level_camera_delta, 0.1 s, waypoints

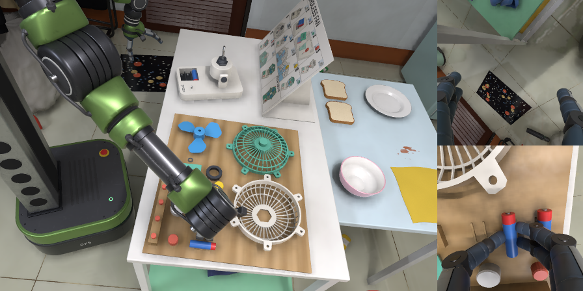R 53 753 326, 0 100 0, -8 0 -100, 12, tips 0 -14 144, 12 15 146, -12 15 146. L -226 858 1181, 32 92 22, -76 39 -52, 126, tips 0 75 145, 12 -74 147, -12 -74 147. Base. Camera 1578, 9 79 61, 99 -11 0

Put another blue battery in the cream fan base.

R496469524497481494488t500518492i500483493m500484494 L500500500500499500500i500500500m500500500 B499500500
